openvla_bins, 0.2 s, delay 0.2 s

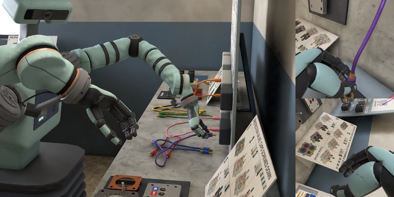R -45 70 739, 54 84 -8, 51 -25 83, 27, tips 13 20 105, 18 59 106, 4 59 106. L 214 126 1451, 69 62 38, 16 -64 75, 8, tips 13 -28 104, 19 -50 106, 4 -48 106. Base. Camera 659, -2 -96 -28

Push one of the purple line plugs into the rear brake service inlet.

128 128 128 128 128 128 87 128 128 128 128 128 128 128 128 128 128 127 128 128 128 128 0 128 128 128 128 128 128 128 128 128 128 128 128
